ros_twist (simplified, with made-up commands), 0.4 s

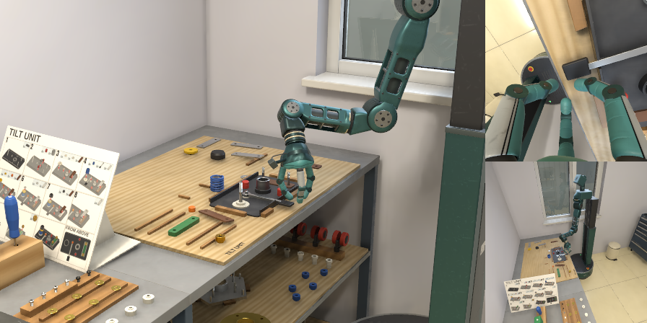R 302 262 826, -6 0 -100, 64 -77 -4, 29, tips 0 -22 152, 20 12 153, -20 11 153. Base. Camera -613 2077 1629, 49 -81 -33, -85 -52 0

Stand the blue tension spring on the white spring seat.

twist: {linear: {x: 0.111, y: 0.030, z: 0.113}, angular: {x: -0.02, y: -0.03, z: -0.70}}
gripper: {position: 0.056}
thumb: {thumb_x: 0.000, thumb_y: -0.029, thumb_z: 0.000}
index: {index_x: 0.024, index_y: 0.012, index_z: 0.000}
middle: {middle_x: -0.024, middle_y: 0.015, middle_z: 0.000}
cmd_vel: {linear: {x: 0.000, y: 0.000}, angular: {z: 0.000}}
